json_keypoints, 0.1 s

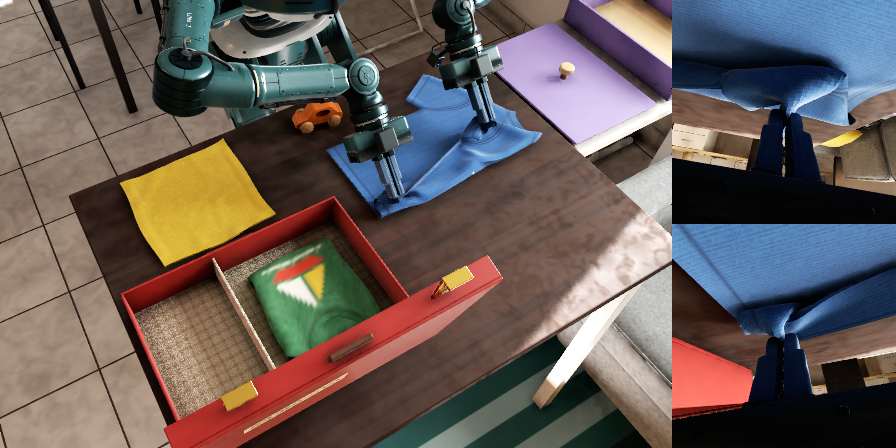R 519 -107 44, 68 -4 -73, 6 100 -1, 3. L 477 144 60, 69 -3 -72, 5 100 0, 5. Base. Camera 1060 -591 924, -49 32 -81, 55 83 0
{"right": {"points": [437.5, -101.5, 131.3, 518.8, -118.4, 43.8, 520.1, -95.0, 43.7]}, "left": {"points": [394.4, 147.5, 146.8, 477.7, 156.1, 59.9, 476.5, 131.3, 59.8]}, "base": [0.0, 0.0, 0.000]}

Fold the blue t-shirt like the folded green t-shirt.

{"right": {"points": [435.4, -100.9, 126.2, 517.4, -116.6, 39.4, 518.5, -96.6, 39.2]}, "left": {"points": [391.3, 148.4, 137.4, 475.3, 157.9, 51.2, 474.0, 131.3, 51.1]}, "base": [-0.1, 0.0, 0.000]}
